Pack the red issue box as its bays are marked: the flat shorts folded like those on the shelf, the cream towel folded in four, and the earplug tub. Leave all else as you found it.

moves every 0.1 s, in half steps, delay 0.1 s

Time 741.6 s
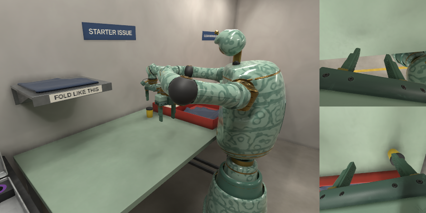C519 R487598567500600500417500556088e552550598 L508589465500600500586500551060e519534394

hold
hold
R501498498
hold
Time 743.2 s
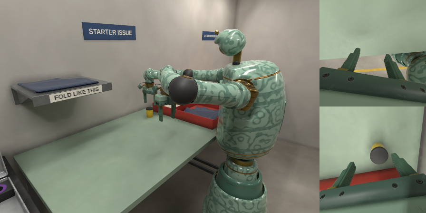C519 R479610590500600499424501565088e552557597 L508589465500600500586500551060e519534394

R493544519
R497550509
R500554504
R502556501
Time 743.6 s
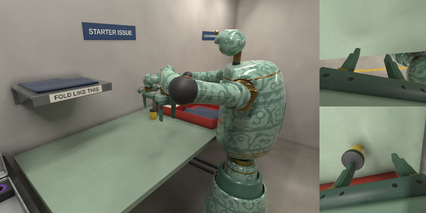C519 R478618592500600500425501566088e551561595 L508589465500600500586500551060e519534394

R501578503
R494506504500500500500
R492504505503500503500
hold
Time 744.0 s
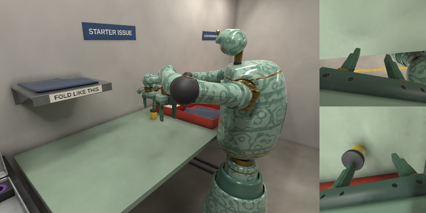C519 R479618591504600495424506565088e549561591 L509589465500600500586500551060e519534394

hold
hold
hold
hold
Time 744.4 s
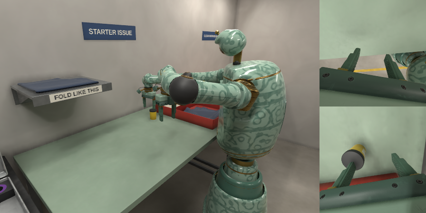C519 R478618592502600497424503565089e549561592 L508589465500600500586500551060e519534394

R499496504505502504500
R500486504507502505500
R503478497509500505500
R510476489507500505500
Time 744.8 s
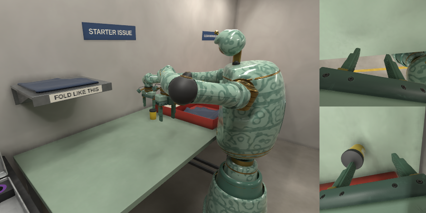C519 R478616592500600500425500566088e550561594 L508589465500600500586500551060e519534394

R517484477
R523494472
R524500469500500500500
R524500469
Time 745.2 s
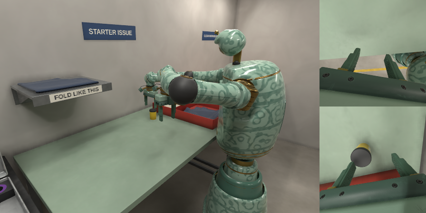C519 R482614587498600502425497566088e554560600 L508589465500600500586500551060e519534394

R521498473
R513498481
R507500492
R503500497
